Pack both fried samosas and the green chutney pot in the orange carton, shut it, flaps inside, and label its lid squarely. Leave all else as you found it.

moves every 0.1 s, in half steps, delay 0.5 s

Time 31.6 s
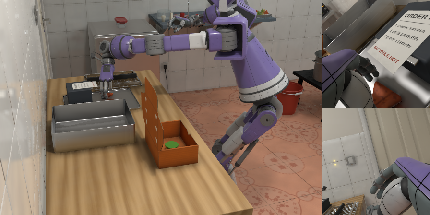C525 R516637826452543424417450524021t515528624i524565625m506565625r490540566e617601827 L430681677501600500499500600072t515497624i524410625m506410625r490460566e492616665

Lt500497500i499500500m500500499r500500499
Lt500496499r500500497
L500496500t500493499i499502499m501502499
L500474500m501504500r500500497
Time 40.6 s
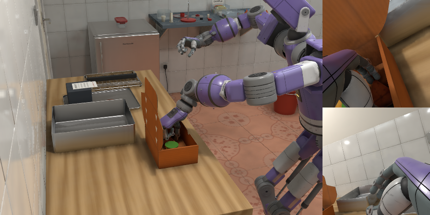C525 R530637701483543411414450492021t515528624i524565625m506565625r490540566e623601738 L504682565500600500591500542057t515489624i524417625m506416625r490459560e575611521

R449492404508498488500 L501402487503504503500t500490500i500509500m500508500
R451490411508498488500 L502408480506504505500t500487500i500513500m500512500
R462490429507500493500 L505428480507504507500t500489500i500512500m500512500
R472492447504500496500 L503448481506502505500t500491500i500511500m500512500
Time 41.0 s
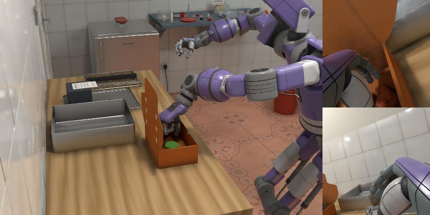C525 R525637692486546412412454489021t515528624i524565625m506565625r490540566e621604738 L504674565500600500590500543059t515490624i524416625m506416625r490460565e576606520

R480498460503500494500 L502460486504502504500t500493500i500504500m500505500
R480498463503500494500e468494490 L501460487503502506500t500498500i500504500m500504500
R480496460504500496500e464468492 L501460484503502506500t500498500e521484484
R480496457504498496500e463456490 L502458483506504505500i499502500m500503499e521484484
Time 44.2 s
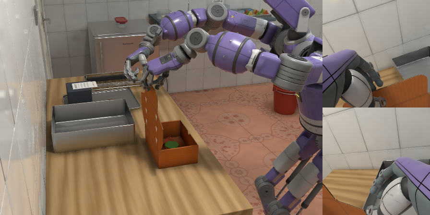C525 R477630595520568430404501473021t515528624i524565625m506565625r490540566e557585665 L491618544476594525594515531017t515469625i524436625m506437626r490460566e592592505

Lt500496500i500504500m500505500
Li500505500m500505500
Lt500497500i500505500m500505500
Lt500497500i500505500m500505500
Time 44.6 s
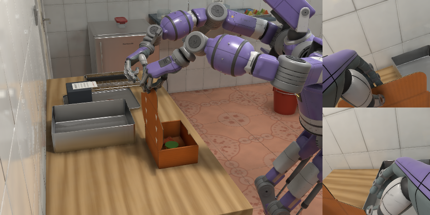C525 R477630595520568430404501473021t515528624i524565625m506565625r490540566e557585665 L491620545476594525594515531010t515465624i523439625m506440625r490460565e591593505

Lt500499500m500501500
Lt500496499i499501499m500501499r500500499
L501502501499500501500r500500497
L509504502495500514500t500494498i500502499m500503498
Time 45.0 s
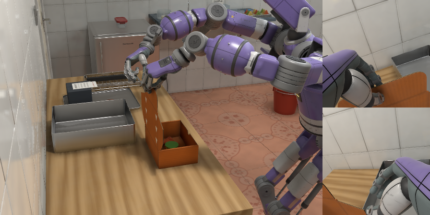C525 R477630595520568430404501473021t515528624i524565625m506565625r490540566e557585665 L491620545476594525594515531003t515462624i524444625m506445625r490460566e591593505

L516504504491502527500m500504499r500500497
L520506505491504530500
L521508506491504533500i499503499r500499498
L520512505490504532500
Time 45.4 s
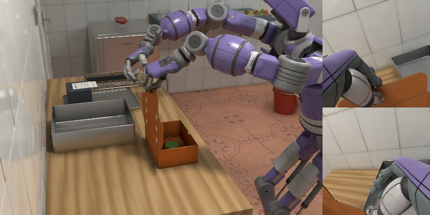C525 R477630595520568430404501473021t515528624i524565625m506565625r490540566e557585665 L491620545476594525594515531000t515462625i524447626m506447626r490460566e591593505

L520516505490506532500
L520520505488506530500
L519524506488506530500e526528483
L516526504487506532500
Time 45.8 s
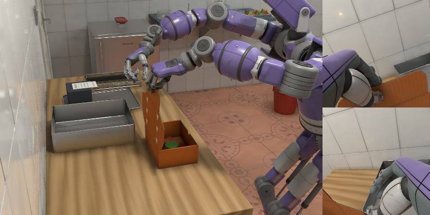C525 R477630595520568430404501473021t515528624i524565625m506565625r490540566e557585665 L493620546461590521590532528000t515460624i524446626m507447626r490460562e596596501

L513528504486504530500t500497500r500500499
L513532504486504530500
L510538504487504529500
L506542503486504527500
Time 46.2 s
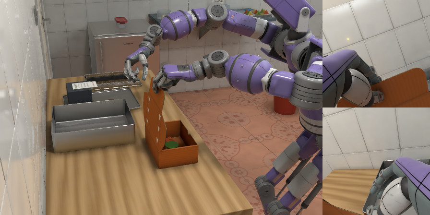C525 R477630595520568430404501473021t515528624i524565625m506565625r490540566e557585665 L497622547441579516580555522000t516459624i524445626m507447626r490459561e603603496

L504542501486502527500
L504534501487502532500
L501532501487502532500
L500534500487500532500e488534510
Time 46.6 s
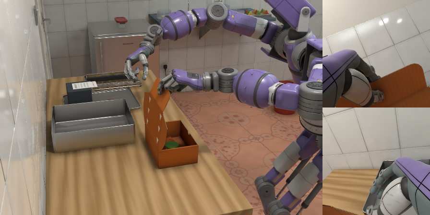C525 R477629595520568430404500473021t515528624i524565625m506565625r490540566e557585665 L500625548423564510564576512000t516459624i524444626m507446626r490459560e608610493

L497532500487498532500e482530513
L496530499488500530500
L496530499490500529500t500497499i499503499m499504498
L496524499494500516500t500499500i500501500m500502500
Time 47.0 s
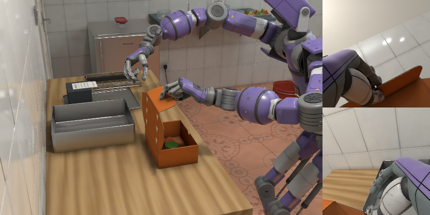C525 R477630595520568430404501473021t515528624i524565625m506565625r490540566e557585665 L502631548411546506546589502000t516460625i524445626m507446626r490459560e609619493

Lt500501500i500500499m500501500
Lt500501500i500500499m500500499
Lt500501499i500499499m500499499
L497506500500498500500t500502500i500498500m500499499
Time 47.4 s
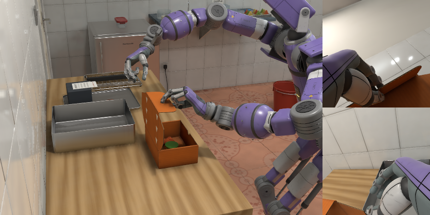C525 R477629595520568430404501473021t515528624i524565625m506565625r490540566e557585665 L502635548403523503522597493000t516461625i524445626m507445626r490459560e606626496

L497504500t500505500i500495500m500495500r500500501
Lt500505500i499494500m499494499r500501503
Lm499496498r500501504
Li499498499r500501504
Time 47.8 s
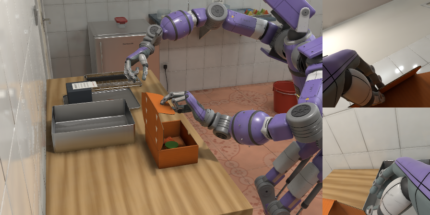C525 R477630595520568430404501473021t515528624i524565625m506565625r490540566e557585665 L502637548401515503515598490005t515463625i525443626m507443627r490459560e605628497

L500498500i499500499r500500503
L504484501i499501499m500501499
L507470501t500502500i499500500m500500499
L507462501m500500501r500500501
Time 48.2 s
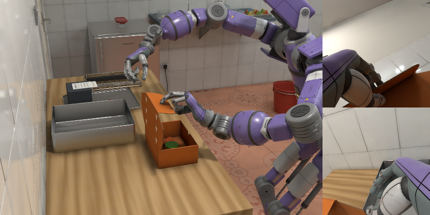C525 R477630595520568430404501473021t515528624i524565625m506565625r490540566e557585665 L502637548401515502514598490014t515467625i524438626m507438626r490459561e605629497

L504462501t500504500i501498500m500498501
L501470501
L503478500i501499500
L519476503i500501500
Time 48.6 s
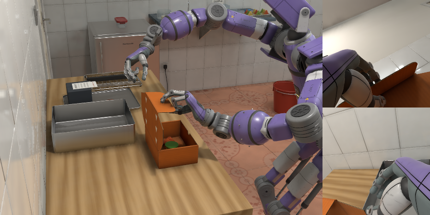C525 R477630595520568430404501473021t515528624i524565625m506565625r490540566e557585665 L502636548401515502515598490017t515468625i523435625m506436625r490460565e605628497

L533472509
L526480507
L509492502
hold
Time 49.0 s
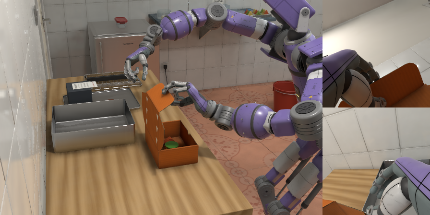C525 R477630595520568430404501473021t515528624i524565625m506565625r490540566e557585665 L503628549401515502515598490022t515471625i523434625m506435625r490460566e607625496

hold
R508514486500502503500 L528494490504502493500e528480485
R514528473499502504500 L551488477511504485500
R517530470 L540488463515506478500
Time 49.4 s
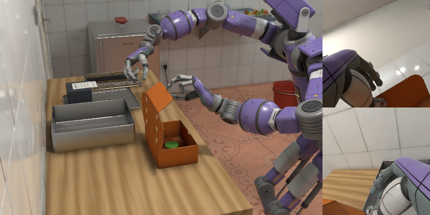C525 R477629595520568430404501473021t515528624i524565625m506565625r490540566e557585665 L508624550401515502515598490022t515472625i524435625m506435625r490460566e610623494

R512528473 L515490457519506474500
R504516484 L501492457520506472500
R500508494 L498492455521508471500
L500494453520508469500
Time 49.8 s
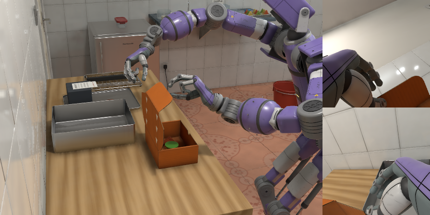C525 R477631594519568430404500474021t515528624i524565625m506565625r490540566e557584666 L510623549402517502517598491022t515472625i524435625m506435625r490460566e612622492

L500494456520506469500
L495496458520506472500
L493500458520506472500
L491504456520506469500
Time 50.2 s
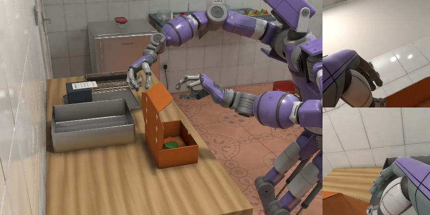C525 R479636588518568429403499474021t515528624i524565625m506565625r490540566e557586665 L515621541407534510535594503022t515472625i524435625m506434625r490460566e625615488

L491504459519506471500
L490504466517506475500
L489506471516504477500
L488506472515504478500
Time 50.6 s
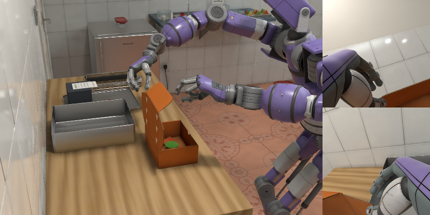C525 R480636588518568429403499474021t515528624i524565625m506565625r490540566e556586664 L515621531417552522555582514022t515472625i524435625m506434625r490460566e633611486

L488508472515504481500
L486510474515504481500
L485512472516506477500
Re501500499 L482514470517506472500e469484504
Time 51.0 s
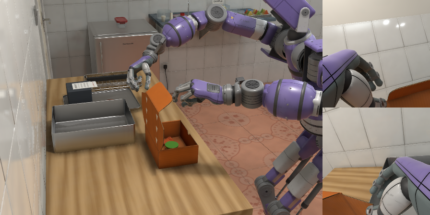C525 R479636588518568429403499474021t515528624i524565625m506565625r490540566e556586665 L514622523431564534572566522022t515472625i524435625m506434625r490460566e635609486

L479518467519506471500
L476518467520508472500
L475522466521508471500
L473520467521506471500
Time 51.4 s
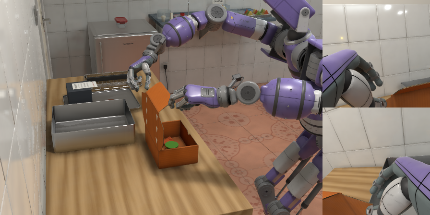C525 R479636588518568429403499474021t515528624i524565625m506565625r490540566e557586665 L511624517442569543581552526022t515472625i524435625m506434625r490460566e632608487

L475526477519506474500
L474536493516506477500
L478538504512504481500
L487522505
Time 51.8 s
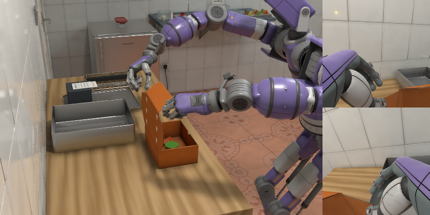C525 R479636588518568429403499474021t515528624i524565625m506565625r490540566e556586664 L507628511459572556591530528022t515472625i524435625m506434625r490460566e623605488

hold
hold
hold
R505516483500504500500 L496516516500494500500e507494495
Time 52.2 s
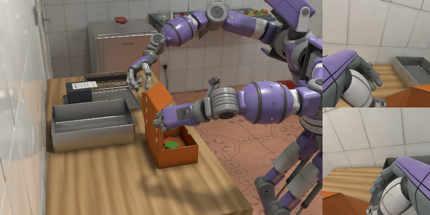C525 R479636588518568429403499474021t515528624i524565625m506565625r490540566e557586664 L503634506478569569597506525022t515472625i524435625m506434625r490460566e610606492

R510530468t500503500i500499501m500497500 L496530531501490499500t500496500i500501500m500503500
R510530468500502500500t500505500i500496501m500495500 L497530530t500495500i500504500m500505500
R505518477i500496500 L497518521
R502512489t500504499i500498499m500498499 L496512513i500504500
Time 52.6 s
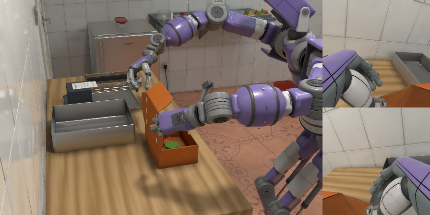C525 R480636588518568429403499474021t515528624i524565625m506565625r490540566e557586664 L501636507481568570597502525022t515472625i524435625m506434625r490460566e607607494

Rt500507498i500496499m500496499r500500497 Lt500496499i500501500r500500499
R501502499t499500500i500499500m501500500r500500501 Lt500499500i500501500r500500499
Rt500500501m500499501r500500501 L500500500t500497499m500502500
Rt500501501i500496500m500496500 Lt500494498i500502499m500503499r500500497
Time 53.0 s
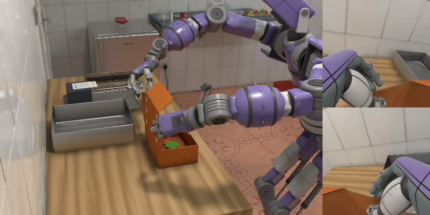C525 R481641583517568429403499476017t515531624i524564626m506563626r490540566e556588662 L500641512478568570596501529018t515469625i524436625m506437625r490460566e608607493

Rt500503500m500495500 Lt500496500i500504500m500504500r500500501
Rt500505500i500495500m500495500 Lm500504501
Rt500504500i500496500m500495500 Lm500504501r500500502
Rt500504500i500496500m500495500 Lt500497500i500504500m500505500
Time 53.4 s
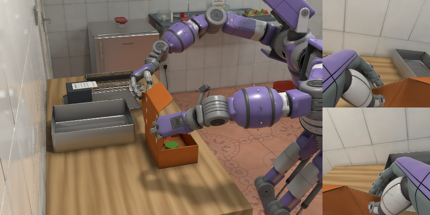C525 R481642582517568429403499476007t515537623i524560625m506559625r490540564e556588661 L500642514478568570596501529011t516465624i524439625m506439625r490460566e608607493

Rt500501499i500499500m500499499 Lt500496500i500504500m500505499
Rt501506498i499499499m500498498r500500499 Lt500498500i500504500m500501499
R500500500t501508497i499498499m500497498r500500497 Lt500501500i500504500
Lt500495498i500501499m500504498r500500499
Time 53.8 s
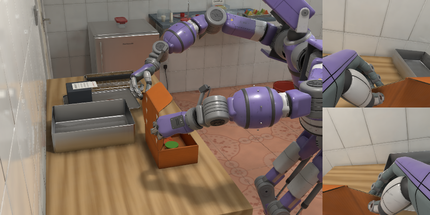C525 R481642581517568429403499476002t515538624i524556625m506555625r490540566e556589661 L500642514478568570596501529004t515462624i524442625m506443625r490460566e608607493

R501500501500504500500r500500497 L501500499500498500500t500492497i499502499m500506498r500500497
R507500501500516500500m499496498r500500497 L507502501500484500500t500491497
R516498501500528500500 L514502505500470500500r500500497
R520498502500534500500t500506498r500500497 L520502508500466500500r500500497
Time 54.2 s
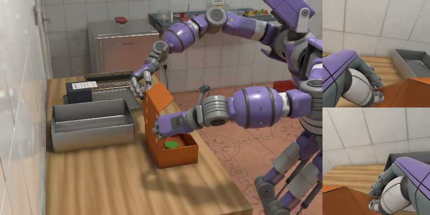C525 R481642582517568429403499476000t515539624i524554625m506553625r490540566e556589661 L500642513478568570596501529000t515461625i524446625m506446626r490460566e608607493

R518500501500534500500 L519502509500466500500t500493498
R517502499500534500500 L515502511501466501500r500500497
R515502498500532500500r500501498 L513502512501468501500
R518500495499532499500 L512500514501468499500
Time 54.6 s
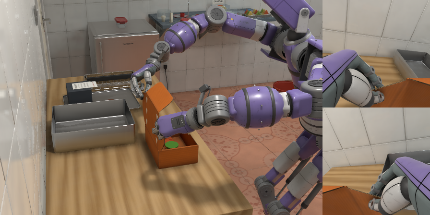C525 R482643582513568428402499481000t515540624i523554625m507554626r490540562e556586662 L500642513475568569594501534000t516460624i523447625m507447626r490460564e610606492

R518500492499534499500 L510500512501464499500t501493498r500499498
R518500489501534499500 L509500514500464500500
R519502488500532497500t503505498m500494497r500501499e503494476 L509500514503464500500
R519502485497532494500e498506485 L509500517507466498500r500499499
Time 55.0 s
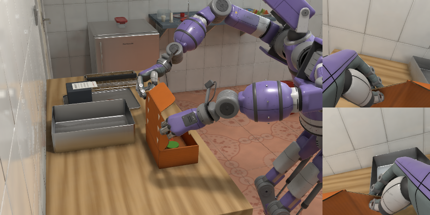C525 R485642582494568427400498507000t514540624i523553625m506554626r490540559e560576661 L503643515457568560582502557000t515460624i523447625m507447626r490460561e618602490

R518502487493532490500e497510486 L506500520511466494500
R518502484490530488500e494514486 L506502520514468494500
R516500482490530488500e491518489 L506502520517470494500
R516502480488530486500e490524488 L504502520517468494500
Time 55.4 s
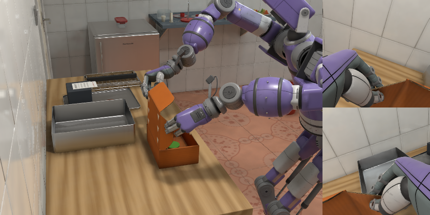C525 R488642582475568431405499532000t514541624i523553625m506555626r490541558e563572656 L506643517444568547565502576000t515460624i523447625m507447626r490459558e620603489

R515504478487530488500e483542495 L504502520518468495500
R515502478485530489500e476560502 L502504521518468498500
R512502478484530491500e471584508 L501504523517468499500
R512504478483528495500e470610503 L504506522516470504500e478494509
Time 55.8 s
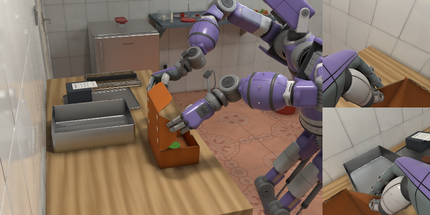C525 R491642580463567435416506554000t515540623i523553625m507554625r490542557e562573654 L508642521435566537545494589000t516460624i523446625m507447626r490458557e616602490

R513508480482530499500e476630497 L507508525514472508500e472510515
R514512488485524505500e487622491 L508512527506478511500e476546511
R517514494490516507500e497604492 L512516519499484513500e486582506
R517516496493512510500e504588490 L515516514496486513500e493596505
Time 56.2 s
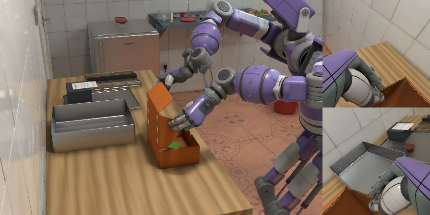C525 R495643577454565439432519571000t515539624i523553625m507553625r490542557e558582653 L509642524428563529522481596000t516461625i523446625m507447626r490458557e610600493

R523522499494506516500e508584500 L520524511494488516500e503602508
R528530505492500520500e513586515 L529532510490490523500i500502499m499507497e513608512
R530538509491494522500e517588526 L532540510486490527500e523608516
R529544510492490523500t500508498i500498499m499495498e520586532 L531546507483492528500e529606521
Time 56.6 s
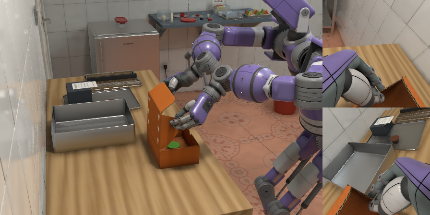C525 R498643574443559443448528581001t515538624i523554625m507554625r490542557e554606652 L510643529419556519504473596001t516462625i523446626m507445626r490458557e604604495

R524546509494490524500e527582530 L527548506484490529500e534604528
R521548506494492524500e531580526 L524550506484488529500e538604538
R517548505494492524500e535576524 L521550503484488529500e544604546
R516554506494490524500e541576527 L519556503486488530500e556610560
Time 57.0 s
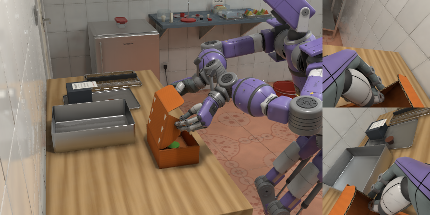C525 R503647574434549444449526582001t515538624i523554625m507554625r490542557e555624653 L515647531411545508498479598000t515461625i524446625m507446626r490458557e604625497

R510542504497492519500e535558521 L514544499488490522500e550584555
R504522501e520528511 L508526497e528540529
L503510497499498501500
R499504499500498500500 L500506497
